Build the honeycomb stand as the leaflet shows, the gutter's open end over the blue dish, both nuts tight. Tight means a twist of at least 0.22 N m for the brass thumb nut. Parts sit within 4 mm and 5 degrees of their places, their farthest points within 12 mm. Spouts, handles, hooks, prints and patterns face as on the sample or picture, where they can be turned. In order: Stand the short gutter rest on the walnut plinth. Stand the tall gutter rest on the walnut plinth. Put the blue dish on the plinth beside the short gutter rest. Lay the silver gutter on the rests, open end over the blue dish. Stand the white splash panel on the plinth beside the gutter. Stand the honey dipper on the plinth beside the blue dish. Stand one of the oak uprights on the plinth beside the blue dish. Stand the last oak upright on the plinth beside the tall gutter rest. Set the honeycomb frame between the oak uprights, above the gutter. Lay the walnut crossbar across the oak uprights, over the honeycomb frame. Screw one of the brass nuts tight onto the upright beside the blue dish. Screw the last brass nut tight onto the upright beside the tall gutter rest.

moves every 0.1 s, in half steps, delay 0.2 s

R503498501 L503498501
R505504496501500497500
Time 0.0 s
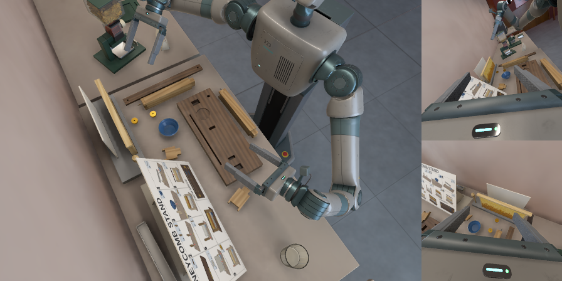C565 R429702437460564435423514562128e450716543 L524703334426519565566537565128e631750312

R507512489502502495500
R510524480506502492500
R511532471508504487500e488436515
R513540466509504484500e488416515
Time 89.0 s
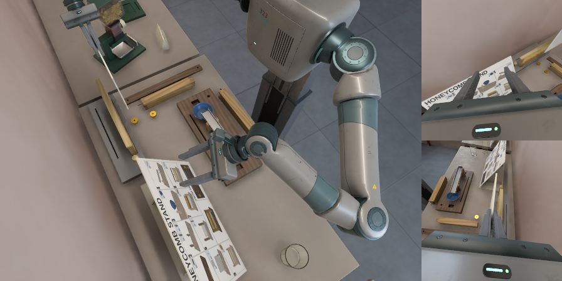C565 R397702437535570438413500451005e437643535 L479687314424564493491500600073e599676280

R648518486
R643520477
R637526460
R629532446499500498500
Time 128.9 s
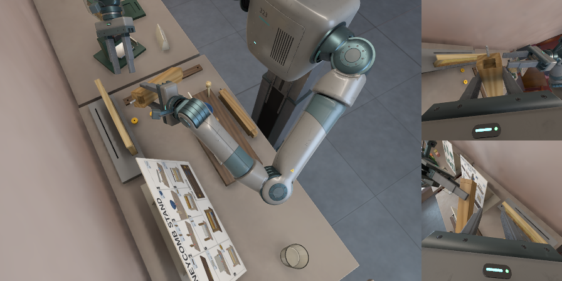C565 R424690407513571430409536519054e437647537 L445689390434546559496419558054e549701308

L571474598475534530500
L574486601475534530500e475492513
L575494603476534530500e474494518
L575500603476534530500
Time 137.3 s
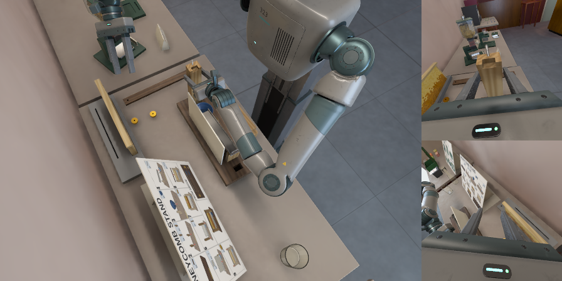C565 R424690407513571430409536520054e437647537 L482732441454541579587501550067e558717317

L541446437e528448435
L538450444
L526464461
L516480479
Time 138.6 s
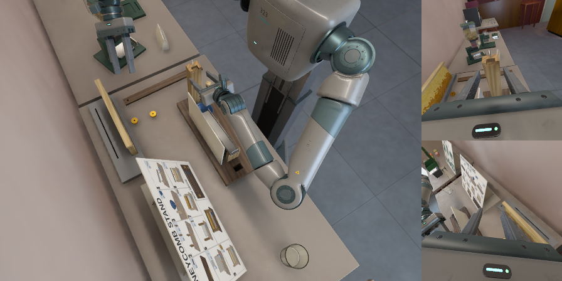C565 R425691406514571431408536519054e437648536 L489723429453541578586501551067e569709308

B449488547
B443486554
B439484559
B438483561
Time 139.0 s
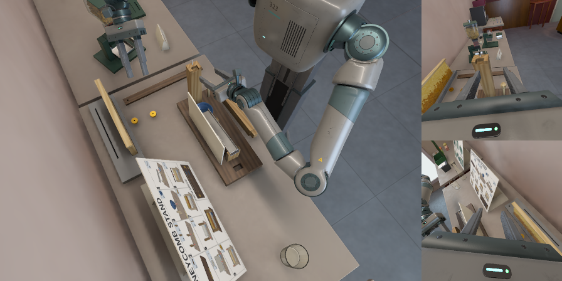C565 R442690404522571433407535507054e438647534 L503722435444540572579501561067e599709325

B438484560
B442485557
B448487552
B456489544
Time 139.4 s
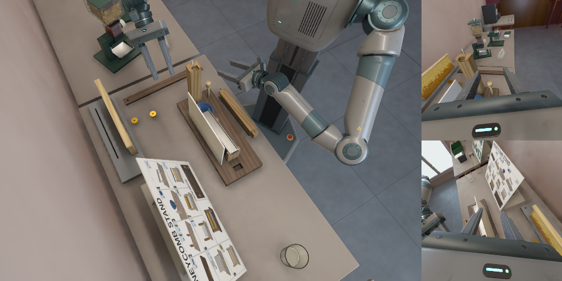C565 R466690404534571438407536490054e438648530 L520722445432541561567501574067e634709354

B465492533
B477495522
B490498511
hold
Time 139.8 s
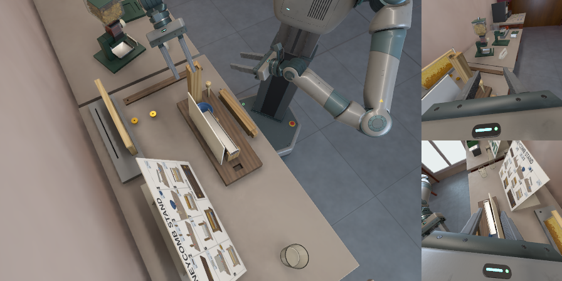C565 R481690406541571442409535479054e438648527 L531722454425540552557501582067e652709373

hold
hold
hold
hold
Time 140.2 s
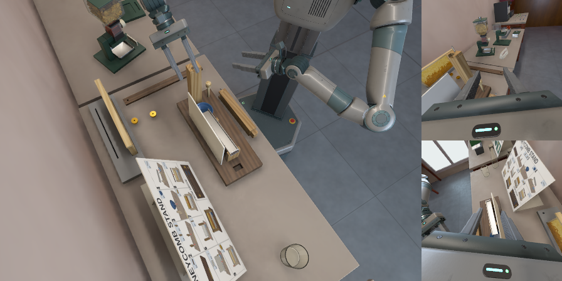C565 R482691404542571443409536478054e438648527 L531723452424540551556501583067e653709373

hold
hold
hold
hold
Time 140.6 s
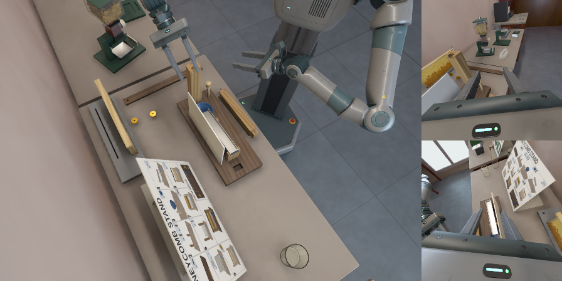C565 R483690406541571442409535478054e439647528 L531722454424541551557501582067e653709374

R504506501e499508498 L503506501e497506499
R504520505e499524498 L504520505e497522499
R504538505e499542498 L504540505e500540500
R503554503e499554498 L503556503e503552501
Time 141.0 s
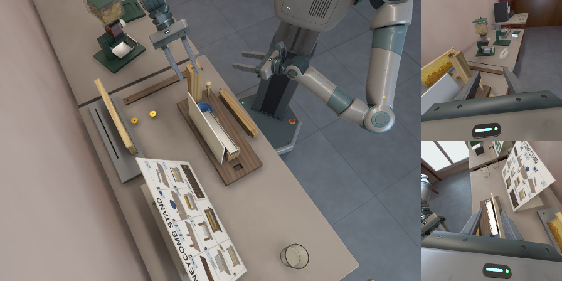C565 R483691405541571443409536478054e439649528 L531723453424541551556501583067e653710374

R502560499e499556496 L502562499e503556501
R502556499e499556496 L502558499e499554498
R504540499e499550496 L504542501e496546495
hold
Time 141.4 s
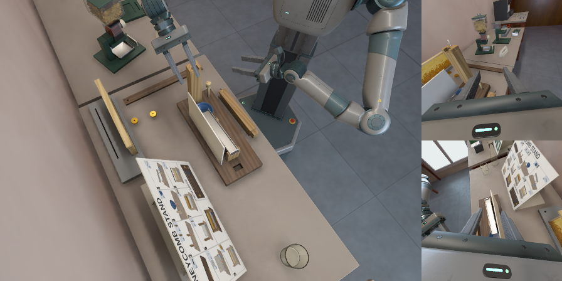C565 R483700405541571443409536478054e439657528 L531732454424540551557501582067e653719374

R505506502
hold
hold
R503500501
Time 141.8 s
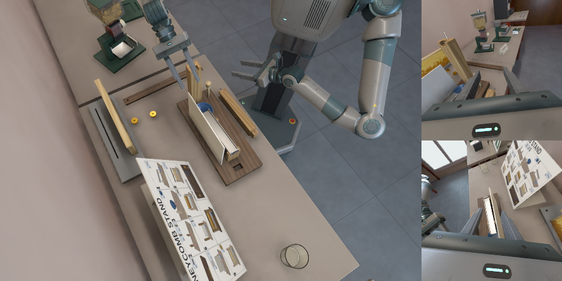C565 R483704405541571443409536478054e439661528 L531736454424540551556501583067e653723374

hold
hold
R511504500 L510498499
R522510503499498503500 L521498493
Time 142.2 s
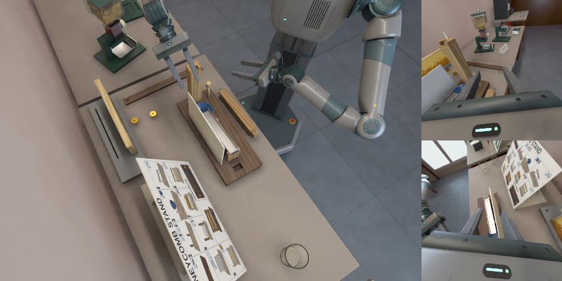C565 R483704405541571443409536478054e439661528 L531736454424540551556501583067e653722374

R544524504498496505500 L545498482
R565540503494494506500 L570500471
R588558503493490509500 L596500460e611448478
R607568502493488511507 L615498453e632428477
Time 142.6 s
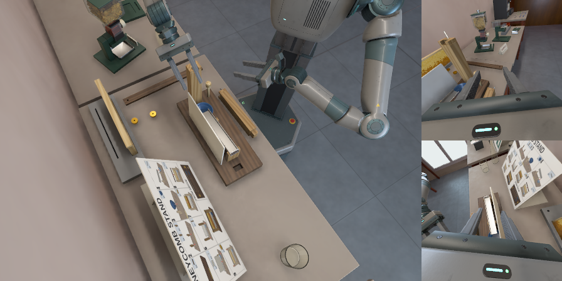C565 R487707406541571442409534476054e438662527 L536736451424541551556501583067e659721373

R618576503491488512500 L624498450e643410477
R620578504491488512500 L627498446e645396483
R620580504491488512500 L622498450e633386487
R620580504491486512500 L611498454e616382491
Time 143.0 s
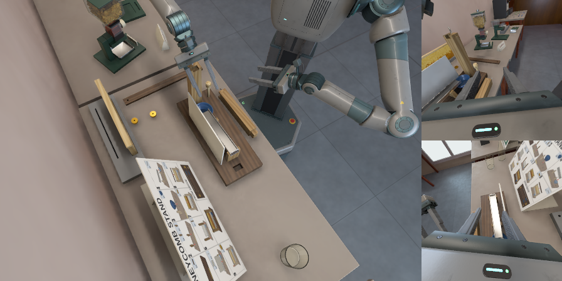C565 R504719405540571442409527469061e438666520 L555736443424541551556501583067e681709369

R615582508491486512500 L587498465e583398494
R607586513491486512500 L561498474e556422495
R587594524491488512500 L535498485e528452496
R568604535491488512500
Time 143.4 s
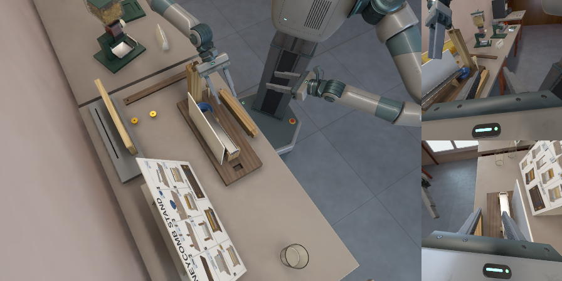C565 R521731406540571442409520463061e438673510 L570736437424540551556501583067e696696369

R547614549489488512500
R533620556489488512500
R525624563491488512500
R521624565492488513500e520566539
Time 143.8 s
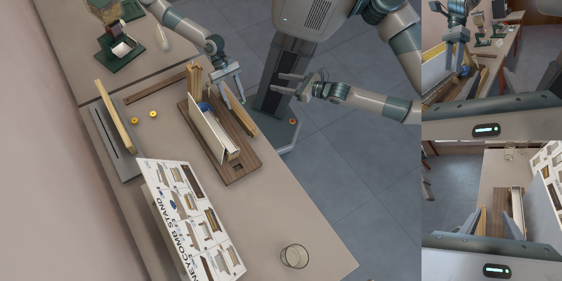C565 R532751412539571441411511455061e441689506 L573736435424540551556501583067e700690369

R517612560493488511500e523560541
R515596550495490510500e525562546
R512578540494492508500e530566555
R511560532496494506500e531560553
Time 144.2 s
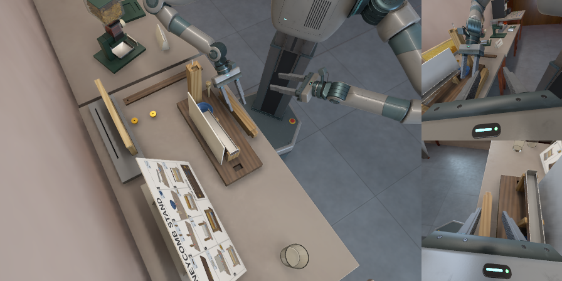C565 R535769421538571441414504449061e445700513 L572736435424540551556501583067e700690368

R507544525498496505500e527548546
R505524515e516530528
hold
hold
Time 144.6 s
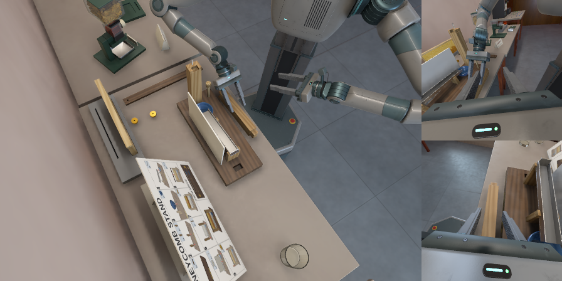C565 R536778426538571441416500446061e449708520 L572736435424540551556501583067e700690368

hold
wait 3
L499500504
hold
hold
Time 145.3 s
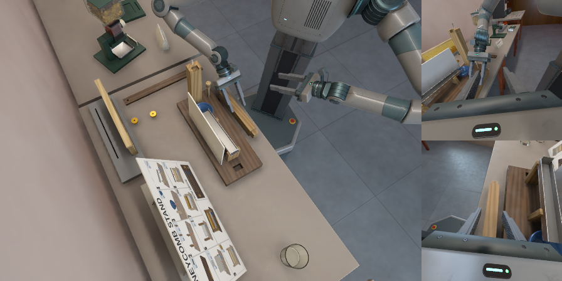C565 R536778426538571441416500446061e450709521 L572736435424540551556501583067e700690368

L501498504
L501498504
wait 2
R503506497
R506516492
R513530483
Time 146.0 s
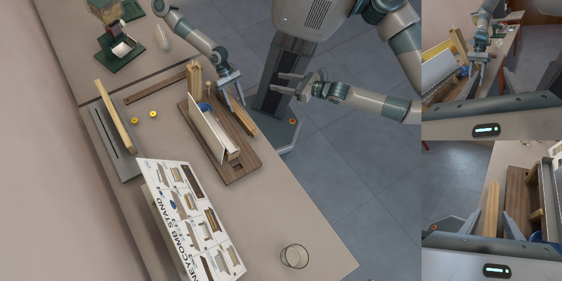C565 R536778426538571441416500446061e450709521 L572736435424540551556501583067e700690369

R517542477e524544483
R522546473e529552481
R520546474e530550483
R517536477e525542487
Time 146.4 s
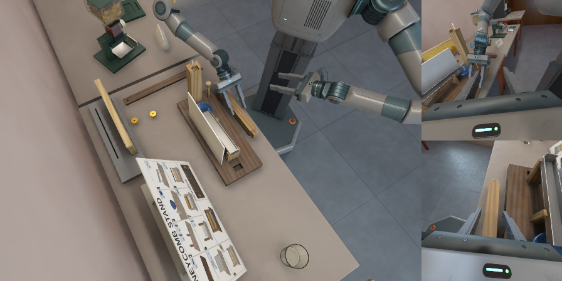C565 R538783423538571441416500446061e453715518 L572736435424540551556501583067e700690369

R512528485e521532493
hold
R503506497
hold
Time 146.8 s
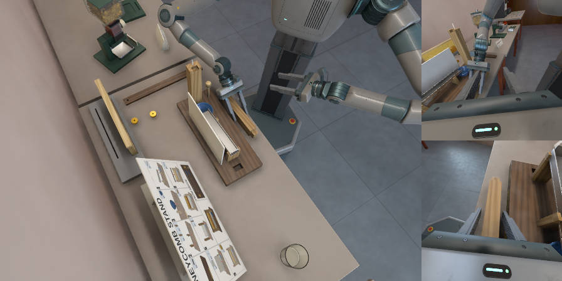C565 R540789419538571441416500446061e456720517 L572736435424540551556501583067e700690369

R503500501500500500460
R501498502500500500460
R501498502500500500460
R501498502498500501490
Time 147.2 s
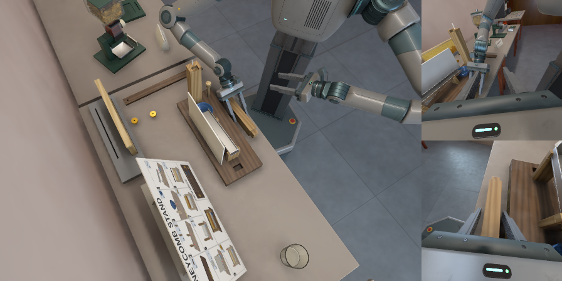C565 R541790419538571441416500446043e457721517 L572736435424540551556501583067e700690369

R501498502498500501490
R501498502500500500490
hold
hold
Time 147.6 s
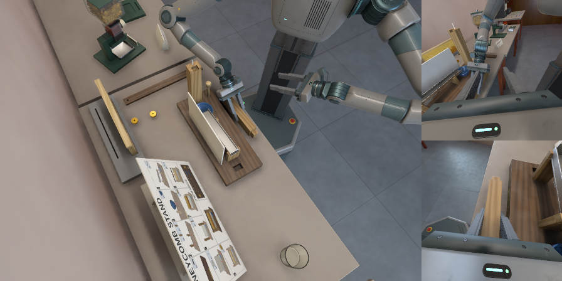C565 R541790419538571441416500446039e457721517 L572736435424540551556501583067e700690369

hold
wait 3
R501492502 L501488496498500501500
R501486502e502502506 L499476485494500502500
R502472499e503504509 L497454467490500501500
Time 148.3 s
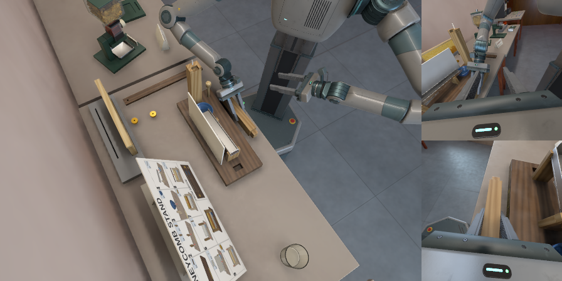C565 R541790419538571441416500446039e457721517 L572736435424540551556501583067e700690368

R500456500e505504513 L497434450486502503500
R498434494503504497500e500498506 L495412432480502503500
R494414489508510493500 L495396419476504504500
R488392479515518488500 L492386412474504505500
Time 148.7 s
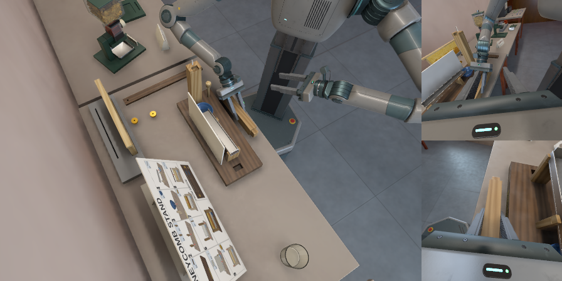C565 R540786419538571441416500447039e457721519 L572729429424542549557506582067e701680366

R483376470521526486500 L493384409474504505500
R481366464526530482500e475466428 L493382409476504504500
R478360463528532482500e474460416 L493382407476504504514
R474358463528534482500e473452412 L493382407476504504500
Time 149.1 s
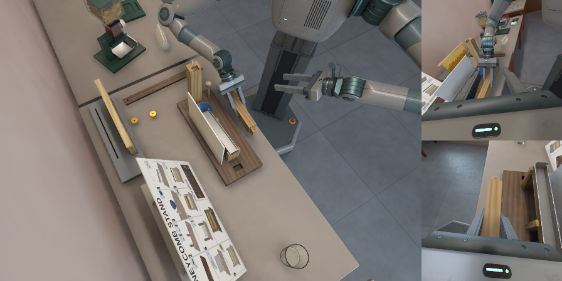C565 R538769415536574443411510456039e454718513 L570711415424547545558519579067e704666366

R467358467528536482500e474446416 L493380407474504505500
R456362473528538482500e472434427 L493380409473506503500
R445364481528538482500e469424443 L495382408473506503500
R431368490526538484500e465416461 L502386408473506503500
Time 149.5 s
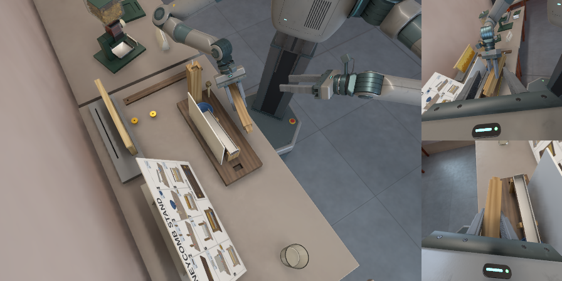C565 R533747409534579448406525477039e450709500 L569693399424552540560530574067e705657366

R423370498526538484500e466412476 L512390409475504502500
R417374500524538485500e469412485 L533398408475506502500
R420376496524540485500e473416484 L552406407475506502500
R435384483525540487500 L571414407473506501500
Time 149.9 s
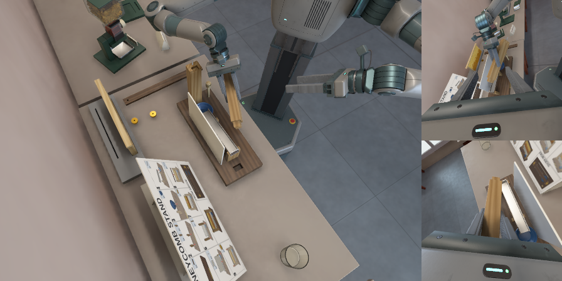C565 R522726407531583454406535501039e444696495 L569675384425556535562541567081e704649366

R452394462525542487500 L582420407473506501500
R480412433526542489500 L582426409475506500500e528480520
R505428405524542489500 L573432417475506500500e518478515
R525440385524542489500 L542446439475508500500e499472504
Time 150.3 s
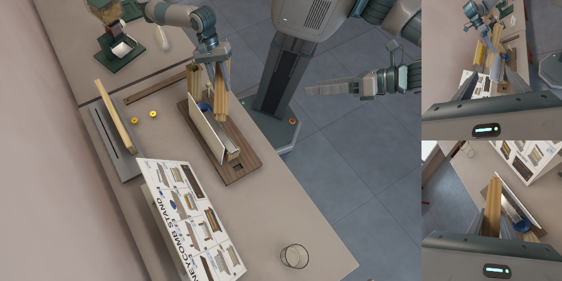C565 R512709404528587459413541527039e443685486 L580661369426560529564551558081e710646370

R538446374522542490500 L503464467474508499500e478474491
R543450370522542490500 L452486502474508499500e453476476
R544452372521542493500 L411504531474508499500e430476465
R540454380519540493500e569434376 L383516552474508499500e414470460
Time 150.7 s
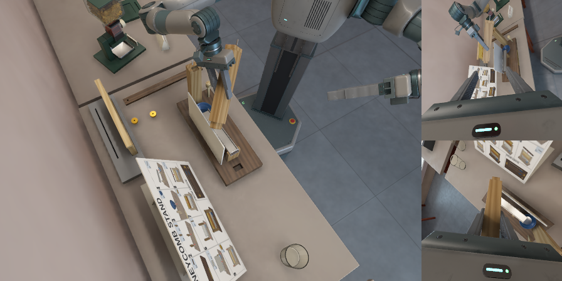C565 R515699385525591466425540552039e451680460 L586653359427564524566558548081e708642370

R535460394515538495500e561428398 L371522562476508498500e401466459
R526466419511530496500e549440428 L368522564476508498500e389462461
R519476445506520498500 L368520564476508498500e381460464
R508486469502512499500 L375520561476508498500
